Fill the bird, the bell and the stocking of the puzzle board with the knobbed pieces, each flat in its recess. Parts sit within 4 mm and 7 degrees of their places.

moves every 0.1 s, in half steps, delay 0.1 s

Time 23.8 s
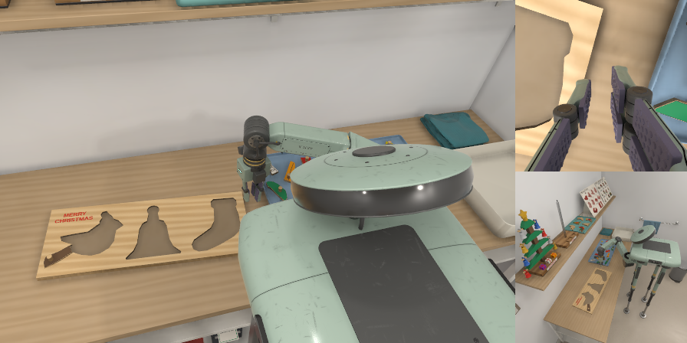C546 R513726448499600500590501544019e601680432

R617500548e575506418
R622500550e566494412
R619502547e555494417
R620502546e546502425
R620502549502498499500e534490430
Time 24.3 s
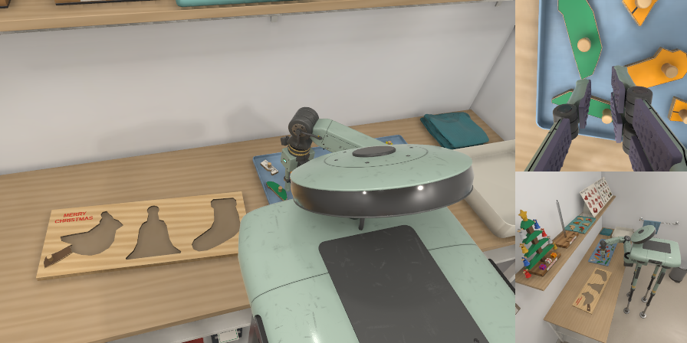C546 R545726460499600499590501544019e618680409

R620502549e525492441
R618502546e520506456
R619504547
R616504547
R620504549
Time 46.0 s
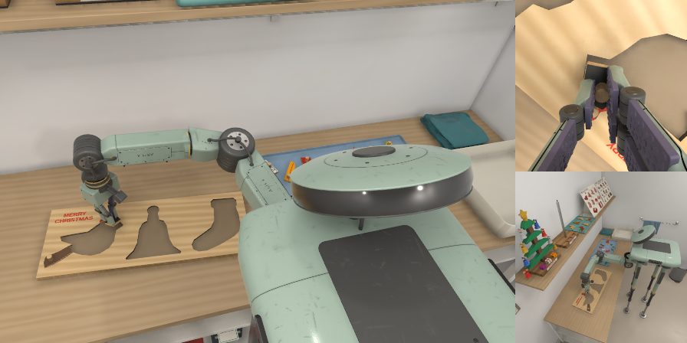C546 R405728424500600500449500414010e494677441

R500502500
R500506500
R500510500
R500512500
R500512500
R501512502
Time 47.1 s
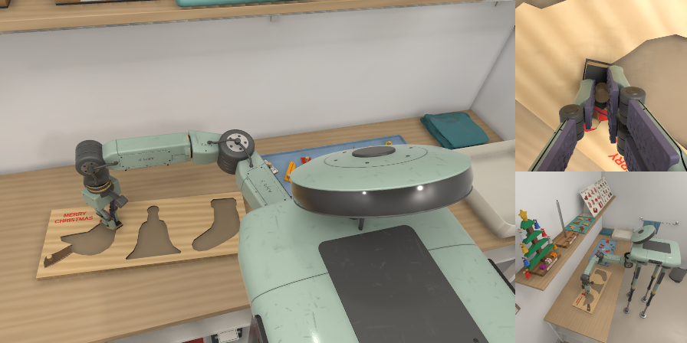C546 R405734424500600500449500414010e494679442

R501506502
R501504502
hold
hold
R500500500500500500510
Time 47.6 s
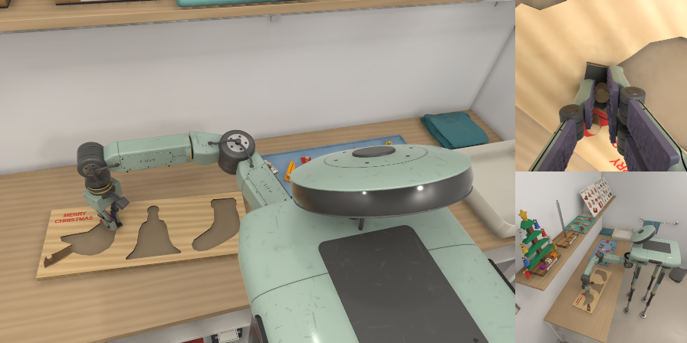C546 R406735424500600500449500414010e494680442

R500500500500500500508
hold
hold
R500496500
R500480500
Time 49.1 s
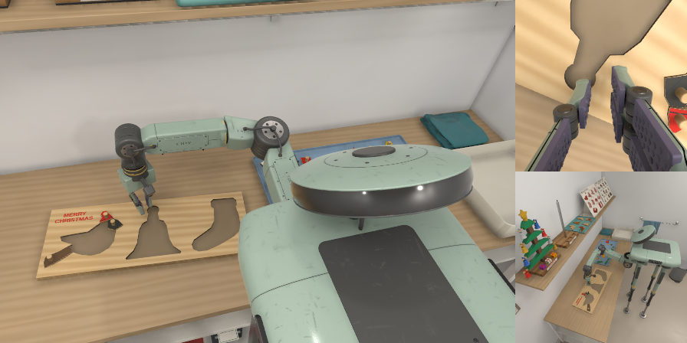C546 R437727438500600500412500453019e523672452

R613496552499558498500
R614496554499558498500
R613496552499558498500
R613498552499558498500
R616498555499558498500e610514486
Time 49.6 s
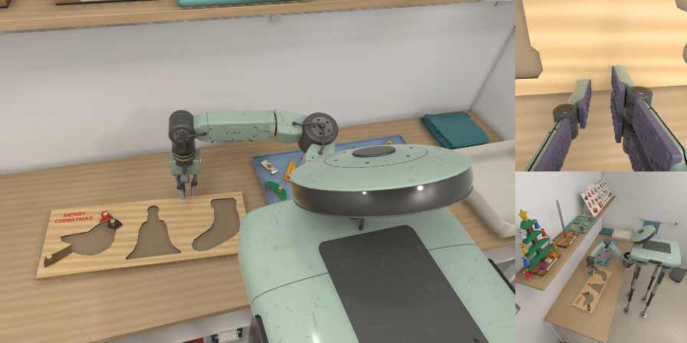C546 R468726453499600500400499507019e555669451

R613498552500558500500e606522481
R611500554500558497500
R614500554500558497500
R613500552499558498500
R614500554500558500500
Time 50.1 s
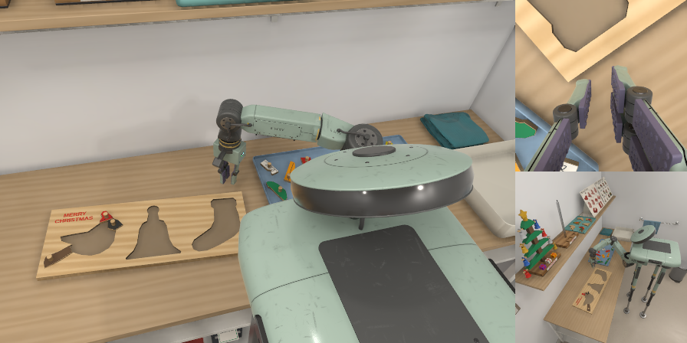C546 R496726466500600500416500554019e583672442

R611500554502556499500
R610502552500556497500
R613502552499558498500
R613502552500558500500
R611504554502558499500
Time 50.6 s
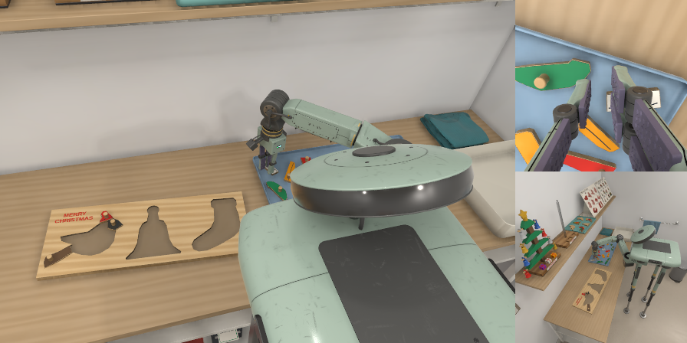C546 R527726480499600500456500590019e601672429

R610504552502556499500
R610504552500556500500
R610504552500556500500
R613504552500556497500
R605506549500554497500
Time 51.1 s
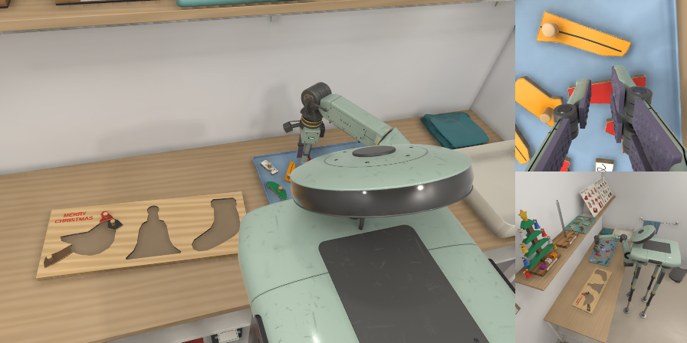C546 R557727495499600500508500600019e609673420

R596506546502550499500
R578510538502540499500
R561512529502530499500
R536512519502518499500
R518510511502510499500
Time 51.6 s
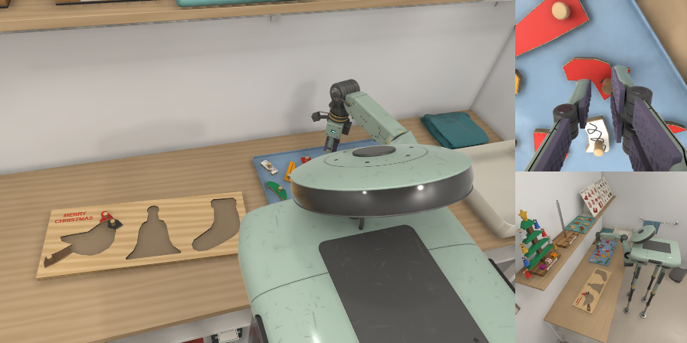C546 R577730504500600500541500591019e610674420

hold
R500500500
hold
R500500500
R500504500
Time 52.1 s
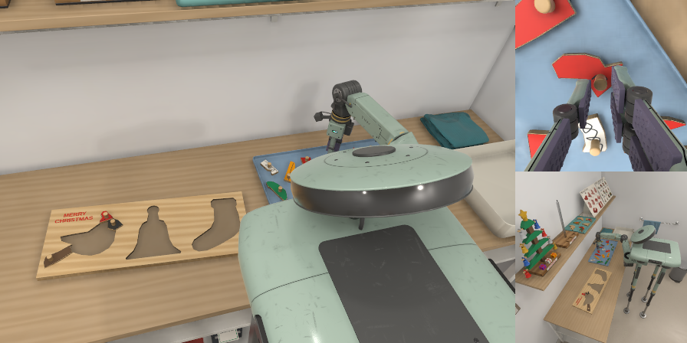C546 R577731504500600501543499590019e610675420

R499520498
R499532498
R500528500
R500518500
hold
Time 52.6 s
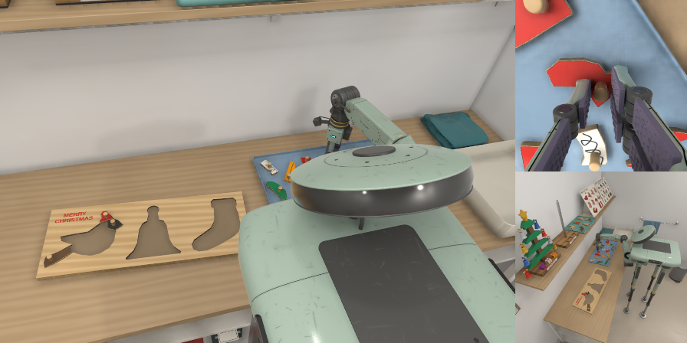C546 R577736504500600500543500590019e611677420

hold
R500502500498500501489
hold
hold
hold
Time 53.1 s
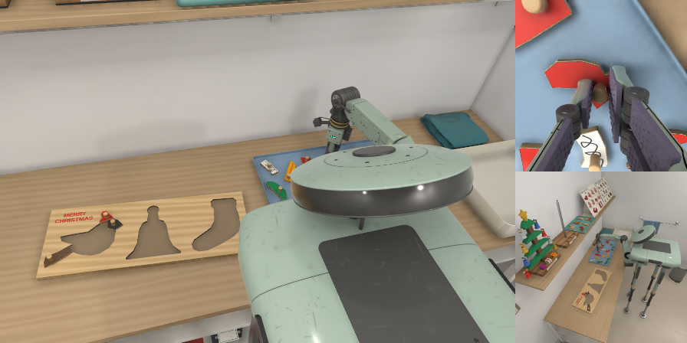C546 R577736504500600500543500590012e611677420

hold
hold
R500496500
R500480500
R500464500
R496460498
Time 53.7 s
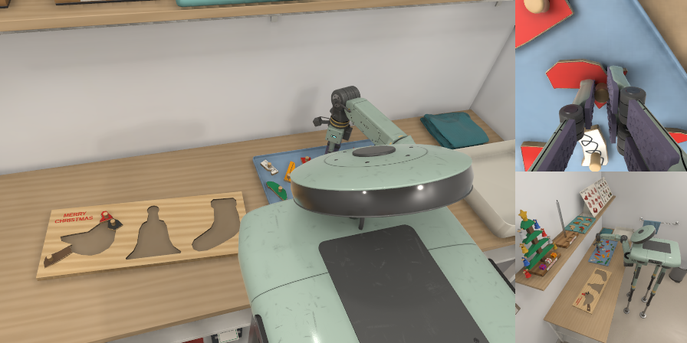C546 R577734504500600500543500590011e610676420

R486464493500496500500
R470474487500492500500
R453484477500488500500
R431492467500480500500
R410494459500474500500
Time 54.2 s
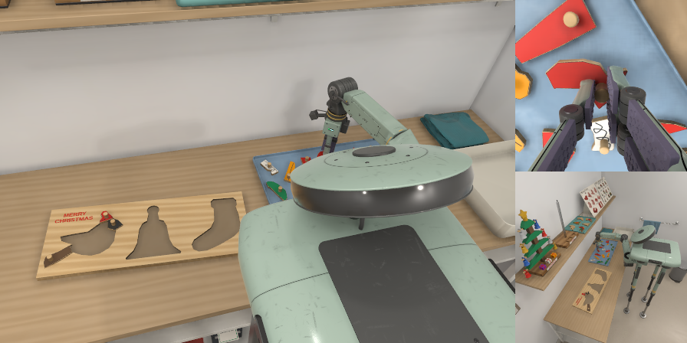C546 R569726500500600500536500593011e609672419

R398496454499472498500
R390496451498470501500
R390496448498470501500
R393496448498470501500
R390496448498468501500e465486530
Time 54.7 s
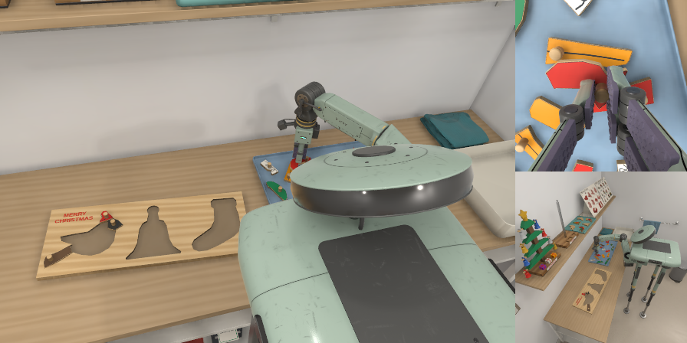C546 R541725487501600500510500600011e604669424

R387496448498468501500e462508544
R388496449500470500500e458524553
R391498449500470500500
R391498449498470501500
R388498449498470501500
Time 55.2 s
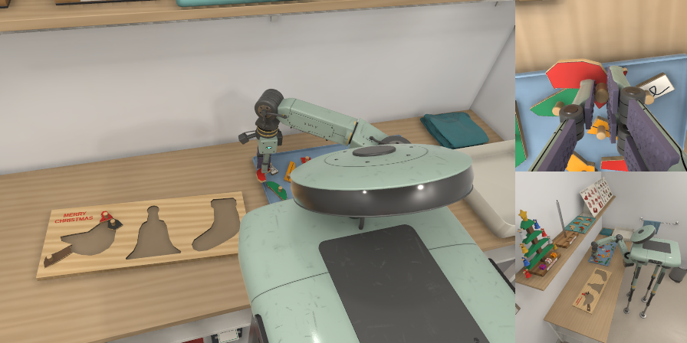C546 R511724473501600500480500598011e591670437

R388500449498468501500
R390500448501468502500
R391500449500470503500
R390500451498470501500
R391502449500470500500
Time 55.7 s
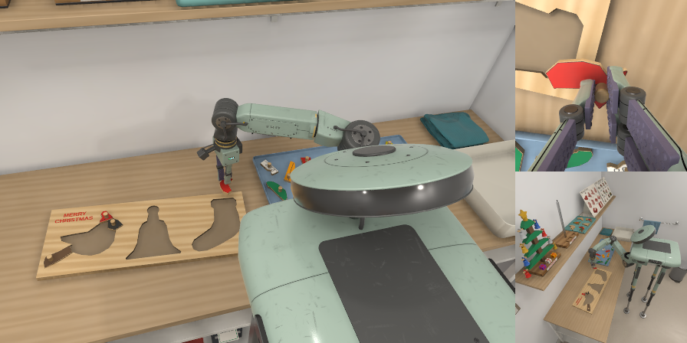C546 R480724459500600500453500588011e567669448

R390502448501470502500
R391502449500470503500
R388502449498468501500
R393502451500470500500
R390502448501468502500
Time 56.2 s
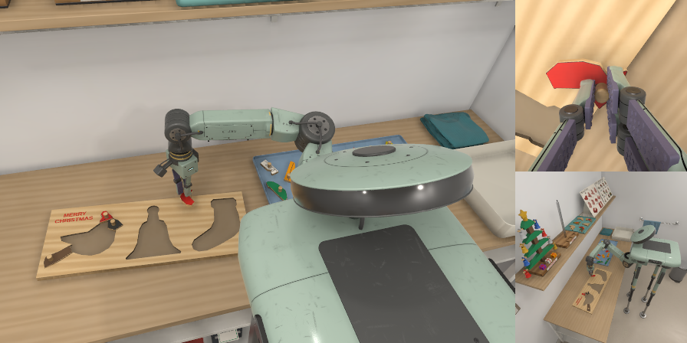C546 R450725445501600500429501571011e537669453

R388504449500468503500
R390504451500470503500
R388504449501470502500
R391504449501470502500
R395506454500470503500
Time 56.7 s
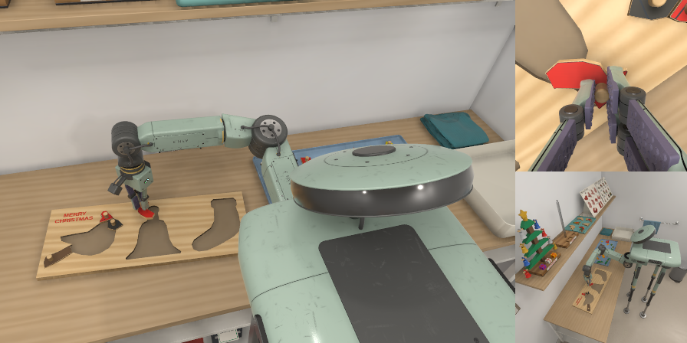C546 R420726431501600500412501547011e505672446

R405506459500474503500
R421508465501478502500
R441508475501484502500
R464508486500490503500
R481508493500494503500
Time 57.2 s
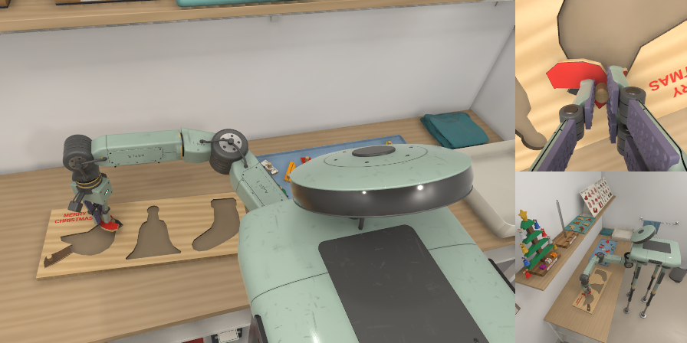C546 R399727421501600500404501528011e487676436

hold
R498502501
hold
hold
hold
R500504500500502500500
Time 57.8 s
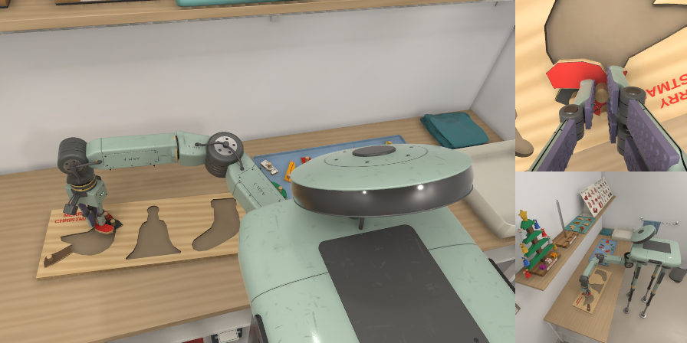C546 R397729420500600500404500527011e486676436

R500510500
R500512500500502500500
R501510502500504500500
R501510502
R500512500
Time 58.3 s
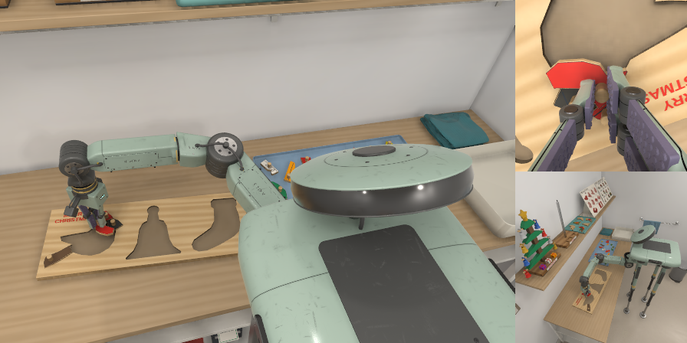C546 R397731420500600500404500529011e486678436

R500512500
R500510500
R500510500
R500510503
R501508504
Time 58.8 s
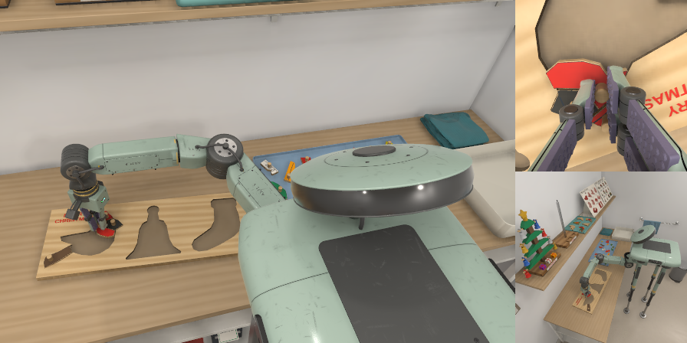C546 R397734421500600500404500529011e486679437

R501504504500498500500
R500502503
hold
hold
hold
R500500500500500500510
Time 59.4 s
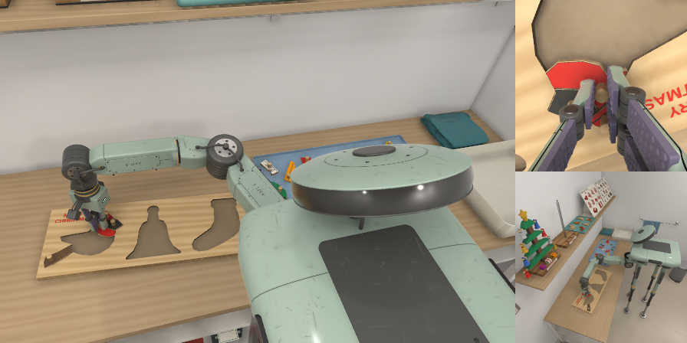C546 R398735421500600500404500528011e486679437

R500500500500500500508
hold
hold
R500490500
R500472500
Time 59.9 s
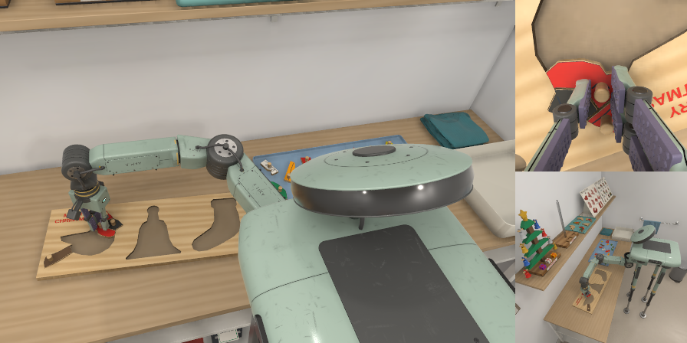C546 R398734421500600500404500528019e486679437

R503464500
R510472502
R522482507
R539490514500502500500
R563496520
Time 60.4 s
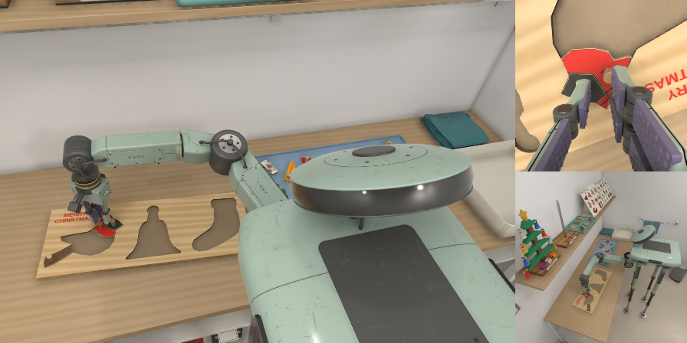C546 R402728423500600500404500529019e491675439

R587496530500504500500
R605494535
R619492539499504498500
R624494540
R626494541500504497500
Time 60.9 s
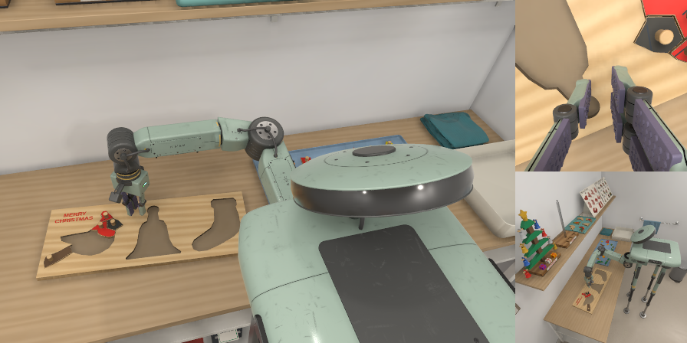C546 R431726432499600500405499532019e519672451

R624496538500504497500
R624498540499504498500
R625498542499504498500
R624500540
R626500541497504497500
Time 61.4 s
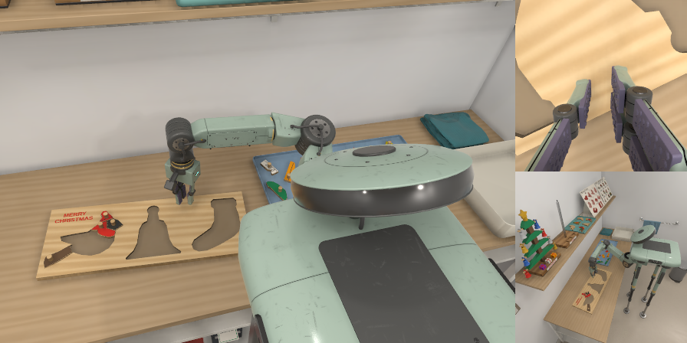C546 R464726443499600501406499535019e554673453

R628502542
R626502541499504498500
R624504540
R625504542500504497500
R624506540500504497500
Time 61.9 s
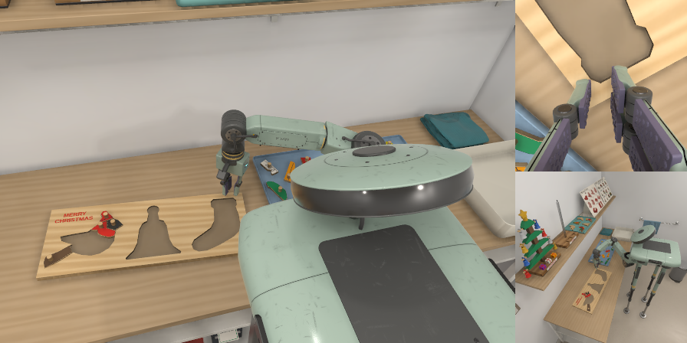C546 R501726455499600500408499539019e587679442

R622506539499504498500
R615508537499504498500e584502429
R599510533e565484432
R580510528502502499500e547490445
R554512519502502499500
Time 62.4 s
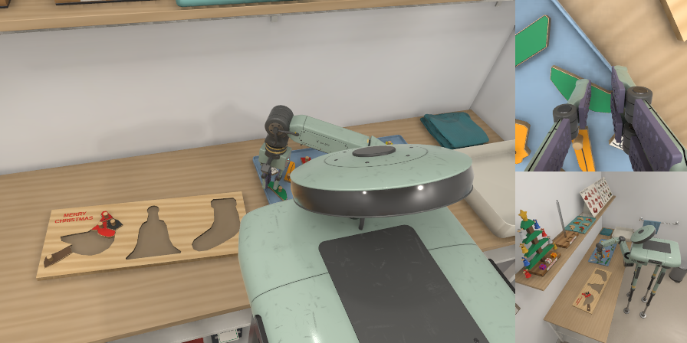C546 R526729463499600500409499541019e608681425

R532514512
R517510504
R506504500
hold
hold
R498516501
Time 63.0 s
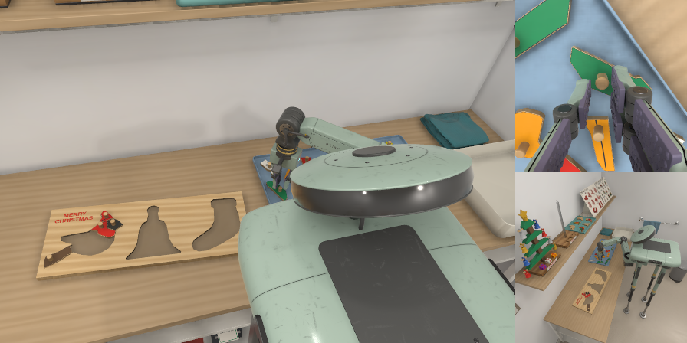C546 R531731464500600500409500542019e610682422

R497532500
R499532498
R500518500
R500508500
hold
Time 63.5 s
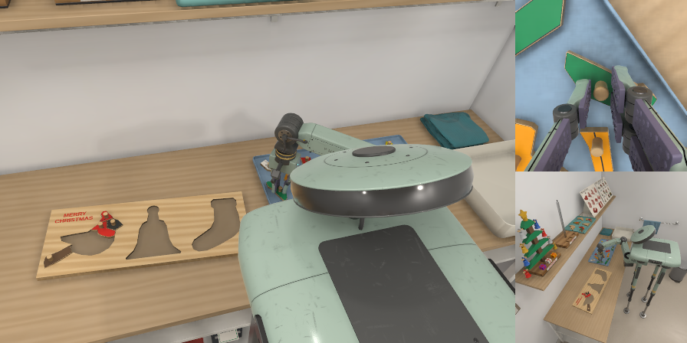C546 R531736464500600500409500542019e611685423

hold
R500502500500500500491
R500502500500500500491
R500502500500500500491
R500502500500500500493
hold
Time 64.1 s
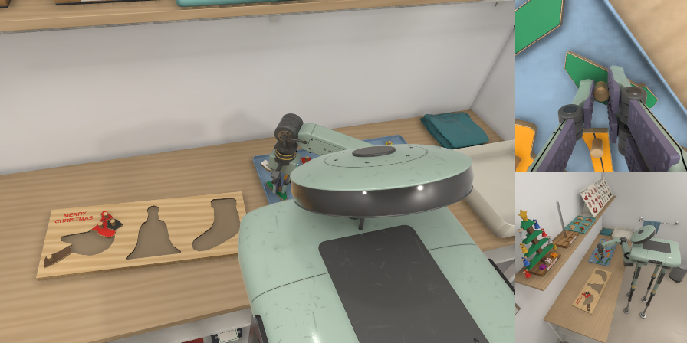C546 R531736464500600500409500542011e611685423

hold
R500492500
R500474500
R499460498500502500500
R493458498
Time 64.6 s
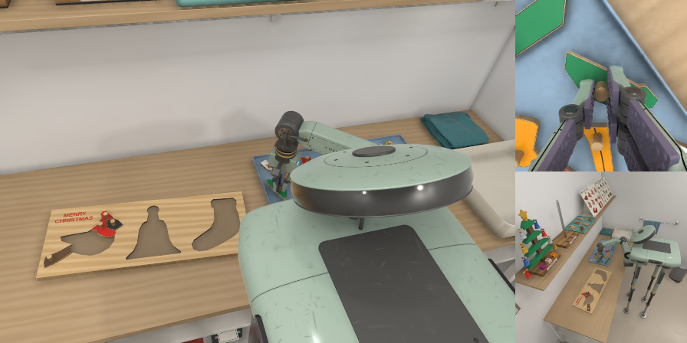C546 R531732464500600500409500542011e610682422

R481468493500508500500
R464478486500514500500
R440486478500522500500
R420492472500530500500
R403494466498536501500
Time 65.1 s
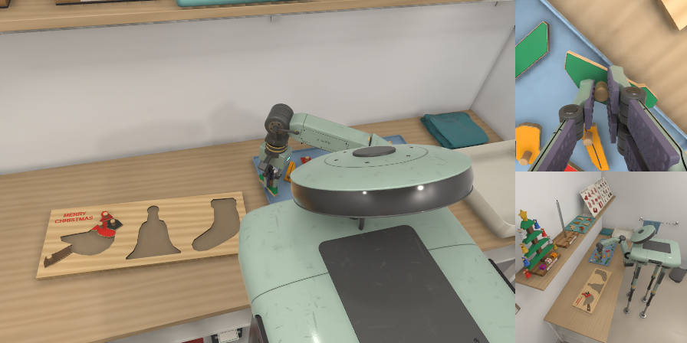C546 R518726459501600500418500557011e602675429

R393496461498540501500
R386496459500544500500e413476558
R384494459501546502500e404490561
R386496459500544503500e402490552
R385496457500544503500e392500550
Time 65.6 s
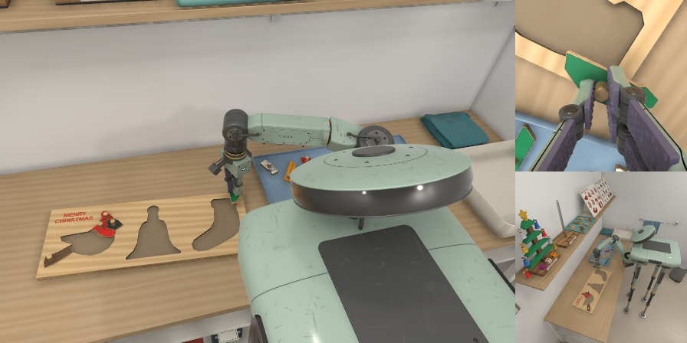C546 R484724447501600500450500587011e577668444

R386498459500544503500e387506544
R388498460500544503500e386512537
R388498460500544500500e382498524
R386500459500544500500e382490511
R386500459501544502500e383510510
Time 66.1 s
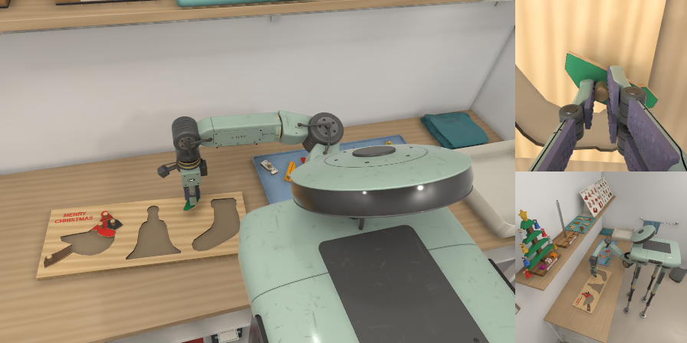C546 R456724437501600500485501599011e545668452

R388500460501542502500e384514501
R386502462500542503500
R385502460501544502500
R386504459501544502500
R384504459501546502500
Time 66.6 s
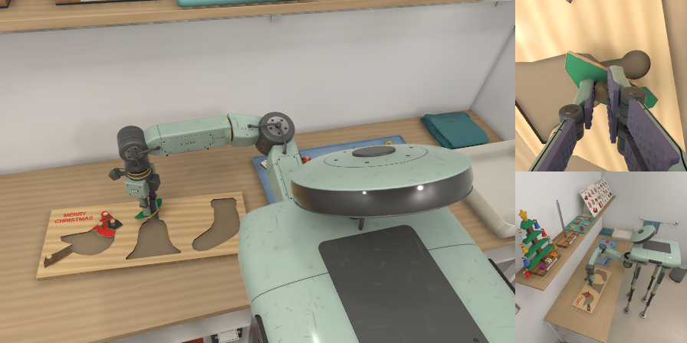C546 R425725426501600500525500597011e512668447

R388504460501544502500
R385504460501544504500
R390506463501542504500
R395506465501540502500
R410508470501536502500
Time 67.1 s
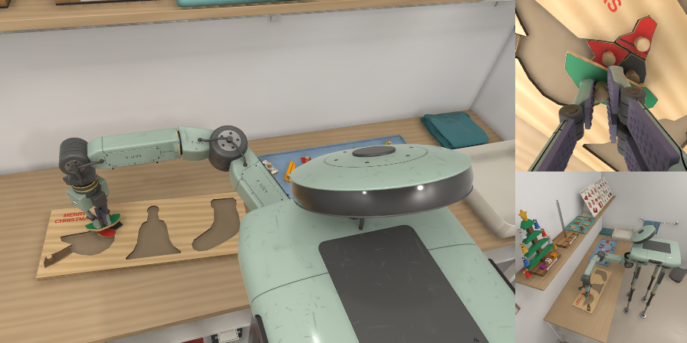C546 R395726415501600500561500579011e483671431

R428508476501528502500
R450508486501520502500
R471510494501512502500
R483508499500506503500
hold
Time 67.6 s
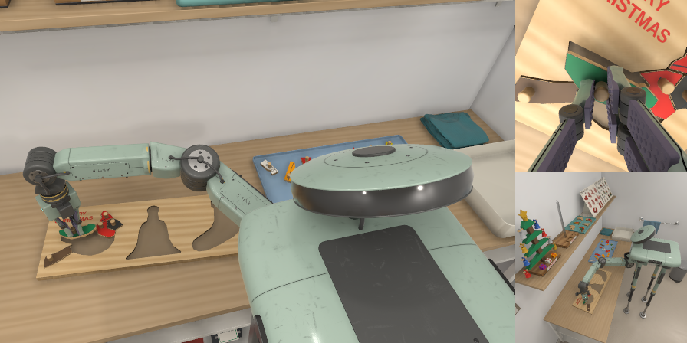C546 R383728410500600500573500568011e472675421

hold
hold
R501502502
R500508500
R500510500
R502512499
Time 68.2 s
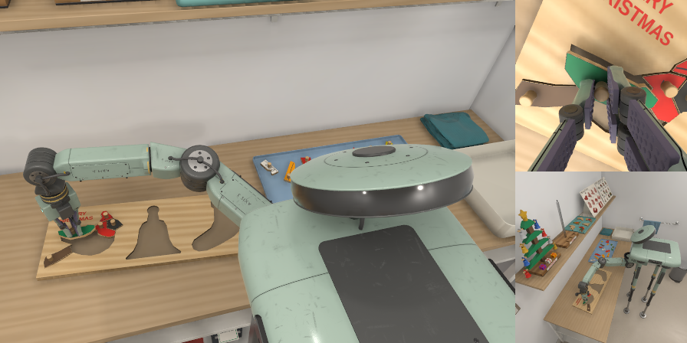C546 R382729410500600500573500568011e472675421

R501512502500502500500
R501510502
R500510500
R500510500
R500512500
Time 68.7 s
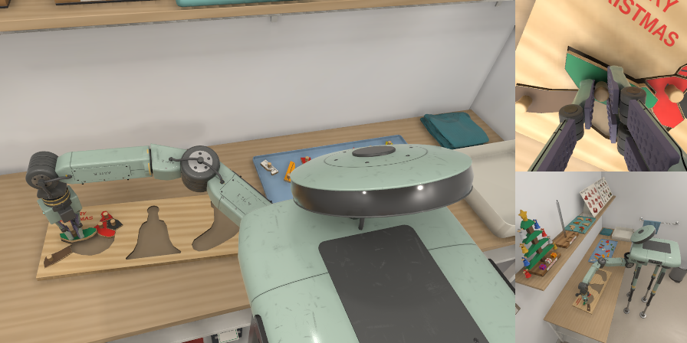C546 R383732411500600500574500567011e472676422

R500512500
R500510500
R498506501
hold
hold
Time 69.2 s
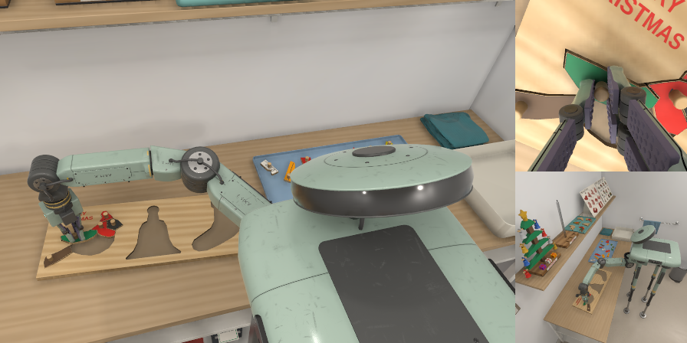C546 R383735411500600500574500567011e472677422

hold
R499500498500500500510
R500500500500500500508
hold
R500500500
R499492498
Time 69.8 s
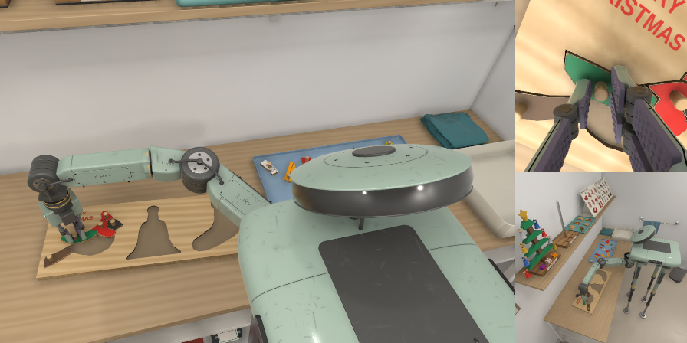C546 R382735411500600500574500567019e472677422

R500474500
R503464500
R508472503
R519482507
R536492514500498500500
